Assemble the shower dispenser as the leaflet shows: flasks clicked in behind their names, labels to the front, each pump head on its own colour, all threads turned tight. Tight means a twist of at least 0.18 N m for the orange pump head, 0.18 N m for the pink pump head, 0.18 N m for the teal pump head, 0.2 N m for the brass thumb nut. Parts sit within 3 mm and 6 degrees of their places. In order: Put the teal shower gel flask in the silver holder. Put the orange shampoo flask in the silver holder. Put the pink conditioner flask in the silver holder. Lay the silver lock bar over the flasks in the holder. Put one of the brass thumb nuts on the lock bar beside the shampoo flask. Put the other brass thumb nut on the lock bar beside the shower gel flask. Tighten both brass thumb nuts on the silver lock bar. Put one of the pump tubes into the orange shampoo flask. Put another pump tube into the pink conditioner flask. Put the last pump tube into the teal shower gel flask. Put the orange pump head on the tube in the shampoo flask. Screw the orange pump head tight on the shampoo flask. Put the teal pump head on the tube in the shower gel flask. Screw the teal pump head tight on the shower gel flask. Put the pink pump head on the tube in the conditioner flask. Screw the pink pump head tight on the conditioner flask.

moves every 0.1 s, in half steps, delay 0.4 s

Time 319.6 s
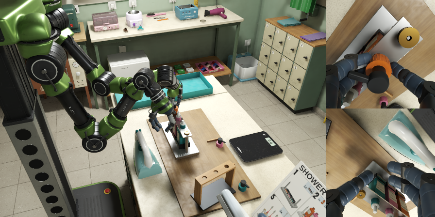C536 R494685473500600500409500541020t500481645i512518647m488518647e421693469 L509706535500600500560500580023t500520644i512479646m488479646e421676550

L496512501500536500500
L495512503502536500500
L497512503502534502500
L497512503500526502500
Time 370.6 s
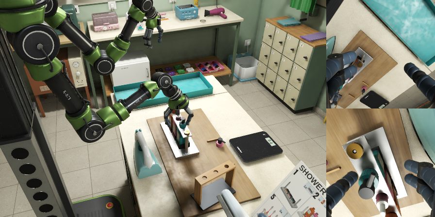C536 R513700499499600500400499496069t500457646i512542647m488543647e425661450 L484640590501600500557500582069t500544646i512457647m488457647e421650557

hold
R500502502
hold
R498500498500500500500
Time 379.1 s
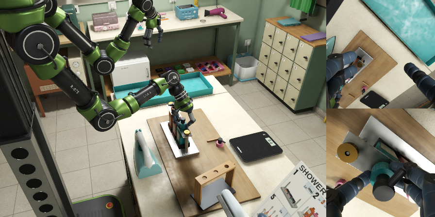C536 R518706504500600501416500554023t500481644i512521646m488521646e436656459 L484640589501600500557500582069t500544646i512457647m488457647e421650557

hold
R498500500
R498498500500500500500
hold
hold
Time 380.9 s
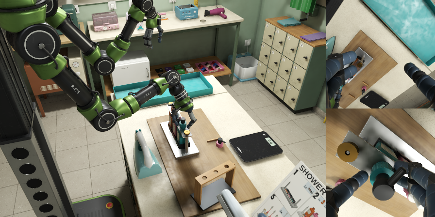C536 R518706504500600500416499554045t500469645i512531647m488531647e435656459 L484640590501600500557500582069t500544646i512457647m488457647e421650557

R498494498
R498474498500502498500
R498446500500504498500
R500410500500510498500
R504390499500522500500
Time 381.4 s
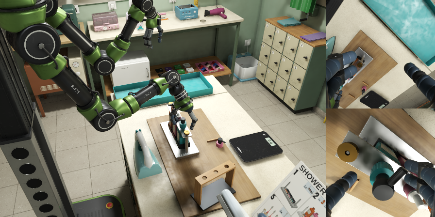C536 R518706504500600500416499554069t500456646i512543647m488543647e435656459 L484640590501600500557500582069t500544646i512457647m488457647e421650557

R515404499502546500500
R525434500504572501500
R531468501507588497500
R531488499512592492500
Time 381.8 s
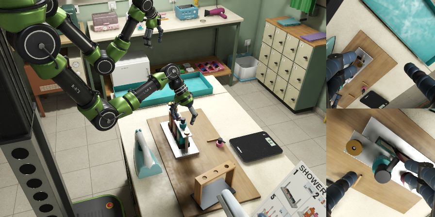C536 R518696504501600501418500557069t500456646i512543647m488543647e436656460 L484640590501600500557500582069t500544646i512457647m488457647e421650557

R527500498521588480500
R523504497532584468500
R520506494540580462500
R520506494545580463500
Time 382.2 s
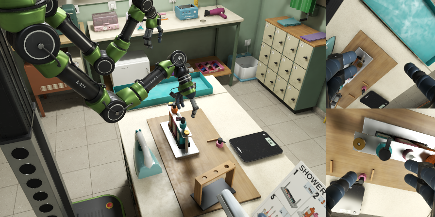C536 R522685504502600503447498585070t500456646i512543647m488543647e444651465 L484640590501600500557500582069t500544646i512457647m488457647e421650557

R522506495550580470500
R527508498554580480500
R529508498556580488500
R531510499556582498500
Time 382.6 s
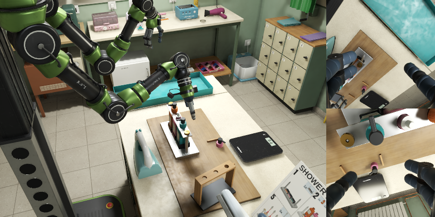C536 R527686505524596516492486599070t500456646i512543647m488543647e445651464 L484640590501600500557500582069t500544646i512457647m488457647e421650557

R531508499555582509500
R531506499553582518500
R531506499551580526500
R533504499548580534500
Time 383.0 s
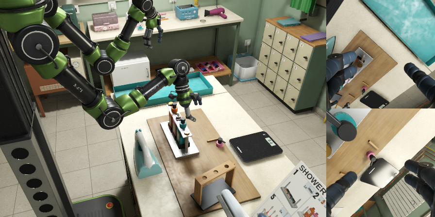C536 R532688505546585527533456583070t500456646i512543647m488543647e442653459 L484640590501600500557500582069t500544646i512457647m488457647e421650557

R533504499542580540500
R533504499534578547500
R533504501525576553500
R533502501515574559500
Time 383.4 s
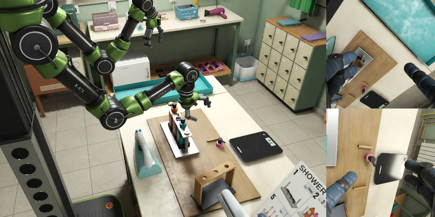C536 R538689505551581529569441542070t500456646i512543647m488543647e446652457 L484640590501600500557500582069t500544646i512457647m488457647e421650557

R530502503506574565500
R531502501501574566500
R530502503498576561500
R529502500497580551500
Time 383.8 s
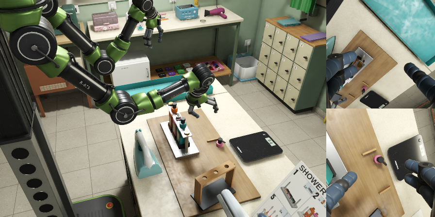C536 R544690505540588524592460494070t500456646i512543647m488543647e457646458 L484640590501600500557500582069t500544646i512457647m488457647e421650557

R527502500502586535500
R527504498505592522500
R527506498508596512500
R529506498508598510500
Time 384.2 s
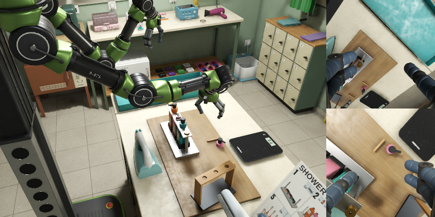C536 R550692506513598513588495453070t500456646i512543647m488543647e474630461 L484640590501600500557500582069t500544646i512457647m488457647e421650557

R531506501510598509500
R533506501510598509500
R531508501510598509500
R531506501508596510500
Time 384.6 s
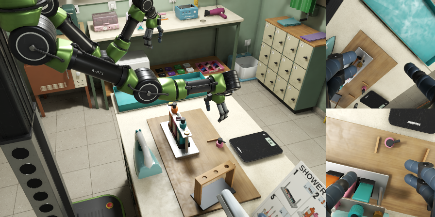C536 R555693506505599510551506414070t500456646i512543647m488543647e479624459 L484640590501600500557500582069t500544646i512457647m488457647e421650557

R527504500508584508500
R520502503507568506500
R510502500505542503500
hold
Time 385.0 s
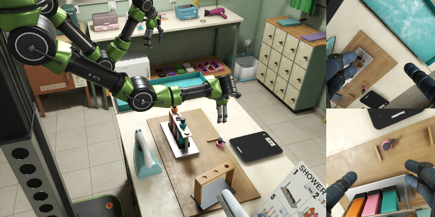C536 R561694506505599513495513401070t500456646i512543647m488543647e475631457 L484640590501600500557500582069t500544646i512457647m488457647e421650557

R500498498
hold
hold
R498498500 L498500500
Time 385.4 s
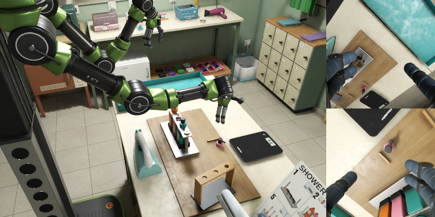C536 R564695507506599514459515410070t500456646i512543647m488543647e471634457 L484640590501600500557500582069t500544646i512457647m488457647e421650557

R496506499e503504503 L496508499e502508500
R496520499e503518503 L496520499e502520500
R496536499e503534503 L496536499e502538500
R498552500e503544503 L498552500e500548500
R498564500e505548503 L498566498e494558499
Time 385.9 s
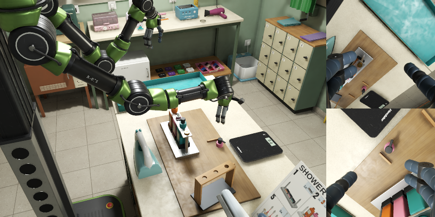C536 R565695507506599514458516410070t500456646i512543647m488543647e471635457 L484640590501600500557500582069t500544646i512457647m488457647e421650557

R498562500e506550501 L498564498e496558499
R498560500e504550501 L498560498e498556500
R498554498e504550501 L498552500e502554500
R497554497e504550501 L498554500e502554500
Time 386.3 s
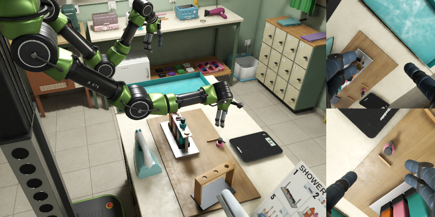C536 R564702507506599514458516410070t500456646i512543647m488543647e471640457 L484647590501600500557500582069t500544646i512457647m488457647e421655557

R497550497e504550501 L498552500e504552501
R496550499e504550501 L498552500e504552501
R498550500e503550503 L498550500e504552501
R498552500e503550503 L498552500e504552501
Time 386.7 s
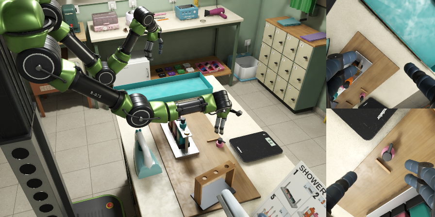C536 R565713507506599514458516410070t500456646i512543647m488543647e471649457 L484657589500600500557500582069t500544646i512457647m488457647e420665557

R498546500e504550501 L498546500e506550501
R498534500e502546500 L496534499e510542502
R498518500 L496518499
hold
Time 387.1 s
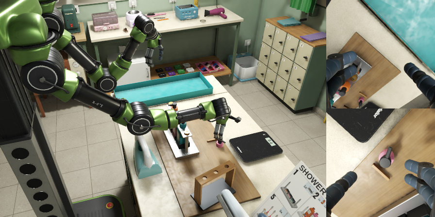C536 R565722507506599514458516410070t500456646i512543647m488543647e471659457 L484666590501600500557500582069t500544646i512457647m488457647e420675557

hold
hold
R494516499t500504500i500496500m500496500
R496532499t500507500i500494500m500494500
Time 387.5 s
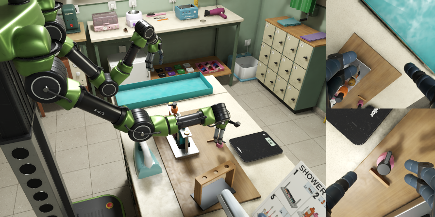C536 R565727507506599514458516410070t500456646i512543647m488543647e471667457 L484672590501600500557500582069t500544646i512457647m488457647e421682557

R496546499t500509499i500493500m500493500
R496550499t500502500i500497500m500497500
R494550499t500505500i500495500m500495500
R494546499i500497500m500497500
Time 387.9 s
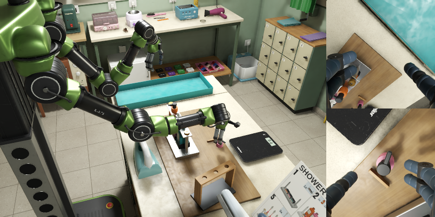C536 R564729507506599514458516410066t500458646i512541647m488541647e471667457 L484672590501600500557500582069t500544646i512457647m488457647e421682558

R494530499t500517496i500487498m500487498
R496514499t500501500i500497500m500497500
hold
Ri500504501
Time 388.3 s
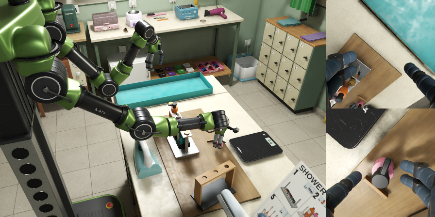C536 R564737507506599514459516410054t500464645i512535647m488535647e472666457 L484672590501600500557500582069t500544646i512457647m488457647e421682557

Ri500504501m500504501
Ri500504501
Rt500505500i500496501m500496501
hold
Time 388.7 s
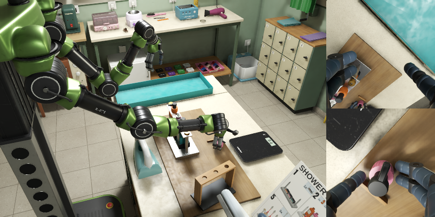C536 R564740507506599514458516410044t500468645i512529646m488529646e473665457 L484672590501600500557500582069t500544646i512457647m488457647e421682557

Rt500505500i500495500m500495500
Rt500505500i500494500m500494500
Rt500505500i500494500m500494500
Rt500505500m500495500 L500500500
Rt500505500i500494500m500494500
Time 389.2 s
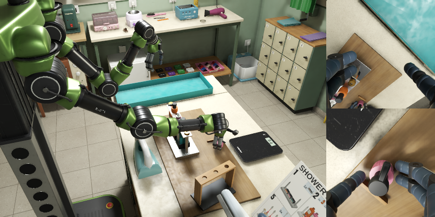C536 R564740507506599514458515410041t500470645i512528647m488529647e473664457 L484672590501600500557500582069t500544646i512457647m488457647e421682557

Rt500501500i500494500m500498500
Rt500499500i500494500m500499500
Rt500503499i500498499m500496499
Rt500507498m500495498
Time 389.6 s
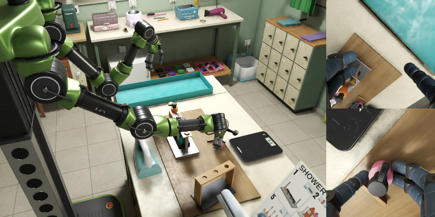C536 R564740507506599514458515410031t500476646i512525647m488523647e473664457 L484672590501600500557500582069t500544646i512457647m488457647e421682557

hold
R496484499i500498499
R496456499t500505499i500497499m500496499
R496420499
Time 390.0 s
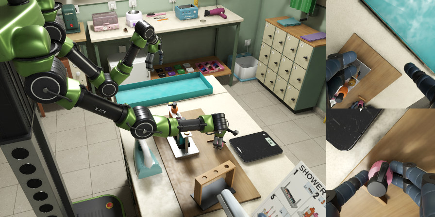C536 R564740507506599514458515410029t500476646i512521647m488522647e473664457 L484672589501600500557500582069t500544646i512457647m488457647e421682557

R496388499
R496370499
R496360499
R494360501498496500500
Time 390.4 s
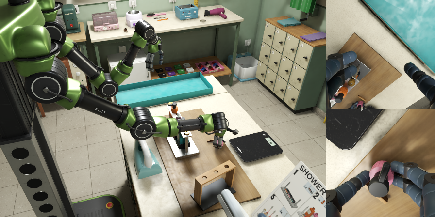C536 R564738507506599514459516410027t500478645i512522646m488522647e472666457 L484672590500600500557500582069t500544646i512457647m488457647e421682557

R491360502497486497500
R487370503495472495500
R479390503493452494500
R474416504494438492500
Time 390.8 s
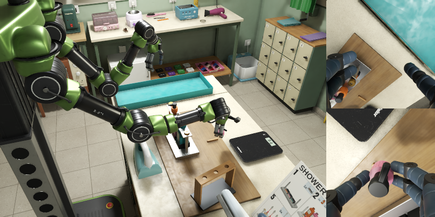C536 R564718507507599515459516410027t500478645i512522646m488522647e470668456 L484672590501600500557500582069t500544646i512457647m488457647e421682557

R470442505492430492500
R470464505492426492500
R470480507492424492500
R470488507492426488500
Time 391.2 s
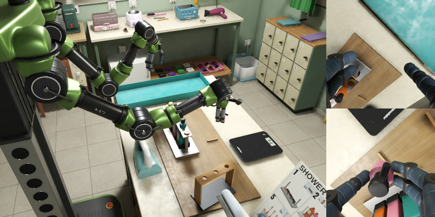C536 R562696507508599513472515405027t500478645i512522646m488522647e473665458 L484672590500600500557500582069t500544646i512457647m488457647e421682557

R470492507493428484500
R468494505495432476500
R468496505500438465500
R469498503502442455500
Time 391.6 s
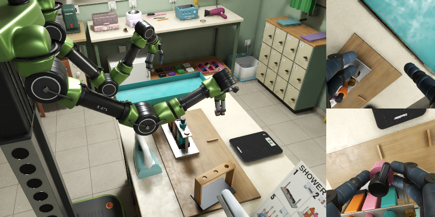C536 R558689508508599511514510401027t500478645i512522646m488522647e477660459 L484672590501600500557500582069t500544646i512457647m488457647e421682557

R471498502503446451500
R471498502499446449500
R471500502498448446500
R470500503494450445500
